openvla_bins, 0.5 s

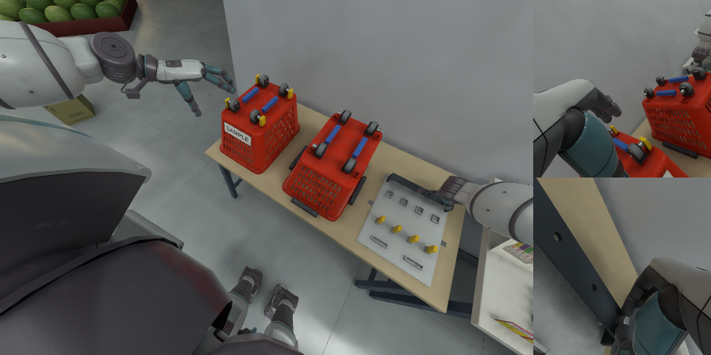R 833 114 812, 46 70 55, 60 -70 38, 4, tips 24 39 133, 27 73 135, 8 54 92. L -178 -260 596, 40 32 86, -85 49 21, 119, tips 21 14 152, 30 -130 154, 6 -130 154. Base. Camera 810, 0 -49 -87

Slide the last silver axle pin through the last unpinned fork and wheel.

127 115 104 128 128 128 1 128 128 128 128 127 128 128 128 123 128 128 128 128 128 128 255 128 128 128 128 128 128 128 128 128 128 128 128
